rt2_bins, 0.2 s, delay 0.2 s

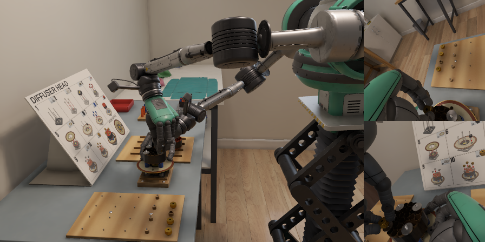R 528 96 878, 1 86 -51, 100 -1 1, 44, tips 18 6 125, 16 87 126, 6 44 72, -10 41 64, -21 39 58. L 509 140 933, 0 1 -100, 60 -80 -1, 8, tips 15 -34 124, 23 -56 124, 6 -58 125, -10 -43 56, -22 -42 51. Base. Camera 372 929 1296, 9 -94 -34, -100 -8 -2

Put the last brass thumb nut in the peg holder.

0 128 128 128 128 128 128 138 128 128 128 128 128 128 128 128 128 128 128 128 128 128 128 128 129 130 128 128 129 255 128 128 128 128 128 128 128 128 128 128 128 128 128 128 128 128 128 128
